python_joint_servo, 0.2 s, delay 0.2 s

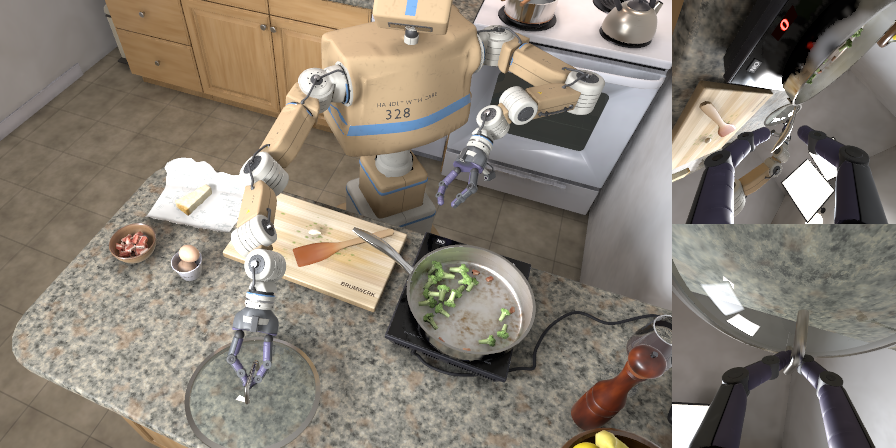R joints 71 49 -42 42 -32 -35 -28, 649 -670 1016, 71 -45 -54, 46 88 -13, 0, tips 0 -1 143, 0 6 148. L joints 93 20 -85 118 -38 -35 -14, 428 -86 1084, 50 -75 -42, 80 22 57, 31, tips 0 24 146, 0 -24 146. Torso joints 484. Camera 1095 -649 2011, -59 23 -77, 38 93 -1
right.servo_j([1.239, 0.856, -0.727, 0.739, -0.553, -0.614, -0.497])
right.gripper.move(0.000)
right.move_thumb(0.000, -0.001, 0.143)
right.move_index(0.000, 0.006, 0.148)
left.servo_j([1.622, 0.344, -1.479, 2.051, -0.668, -0.610, -0.251])
left.gripper.move(0.031)
left.move_thumb(0.000, 0.024, 0.146)
left.move_index(0.000, -0.024, 0.146)
torso.move(0.484)

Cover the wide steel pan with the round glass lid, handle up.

right.servo_j([1.241, 0.858, -0.724, 0.753, -0.562, -0.626, -0.490])
right.move_thumb(0.000, 0.024, 0.125)
right.move_index(0.000, -0.038, 0.111)
left.servo_j([1.622, 0.344, -1.480, 2.052, -0.668, -0.610, -0.251])
